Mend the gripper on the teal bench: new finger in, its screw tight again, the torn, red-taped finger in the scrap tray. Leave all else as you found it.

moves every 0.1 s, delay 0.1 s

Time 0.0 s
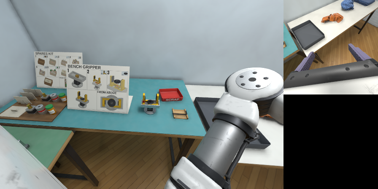C538 R627568246553561559581486442110e565538296

hold
R501500500
R503500502499500498500
R507499504498500496500
R512498508497500493500e493502508
R518497511496500489500e490502510
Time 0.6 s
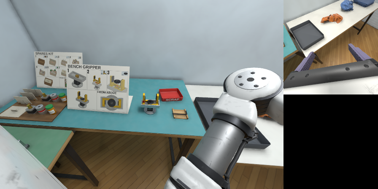C538 R629568247555560558580482443110e564539298

R522495515495500486500e487503513
R525493518494501483500e484505516
R527489522494502481500e480506519
R529485525495503479500e477507521
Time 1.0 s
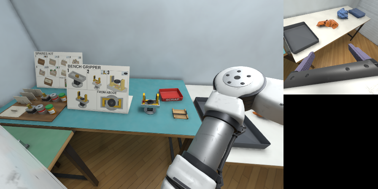C538 R639565254567552554574462445110e558540304

R529480528495505477500e473507522
R527476530496507475500e469508523
R522471532498508474500e466509523
R517468532500510474500e462510522
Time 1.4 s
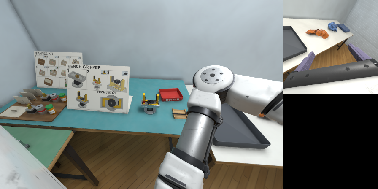C538 R651557265584530545553437443110e546543313

R511467531503512475500e458510521
R503467529506513476500e455512520
R495468527509515479500e451512518
R487473523512516482500e448513516
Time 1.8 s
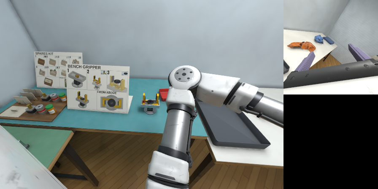C538 R654543278595497531519428434110e529547321

R480480520517516486500e446513512
R475490517521516490500e445514508
R471500516524514495500e443514505
R467512516527512500500e443514501
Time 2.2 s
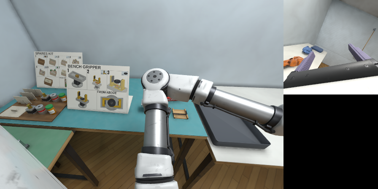C538 R646536286597476505491445417110e506552324

R464524518529510504500e443513496
R462535522530507509500e443513492
R461545528530504513500e445513488
R459553533530502517500
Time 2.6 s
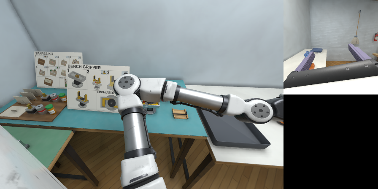C538 R631547294598486485483482403110e483558321

R456559540529499520500e450512482
R453560545527497522500e453510480
R449561549524494524500e457510478
R445559551522492524500e461509476
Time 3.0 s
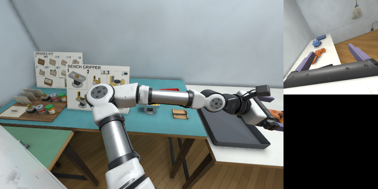C538 R613571311597520488485516403110e463563313

R442554551519490524500e464507475
R441548550516489524500e469504476
R441542547514489522500e473504477
R443535542512489520500e478504479
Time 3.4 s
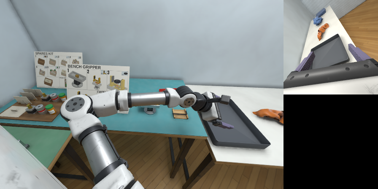C538 R589592331586551510489537408110e449566303

R446529536510489518500e482503481
R452522530508490516500e484501483
R459517524507492513500e488501486
R468512518505493510500e492501490
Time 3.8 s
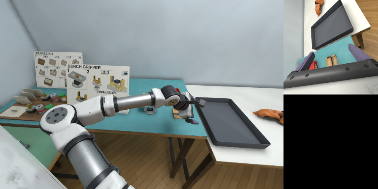C538 R567604346569567529492547412110e442568296

R478508512503495507500e494500493
R488504506501497504500e498499497
R495502503
hold
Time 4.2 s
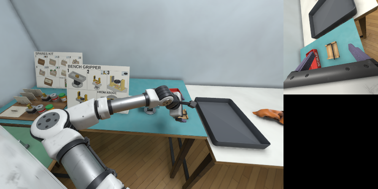C538 R559607350561571536493550414110e440569294

hold
R501501500500500500472
R501507503
R501516508500500500460
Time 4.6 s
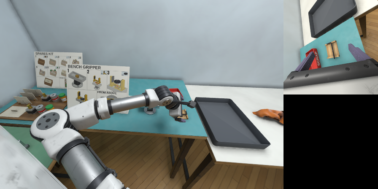C538 R559608351561571536493550414110e440569294

R501525514501499500460
R501529517501499500460
R501525514500500500460
R500518510500500501460
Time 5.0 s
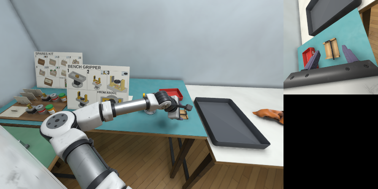C538 R559618357560571537494550414057e442575297

R500509505500500501460
R501504502500500500471
hold
hold
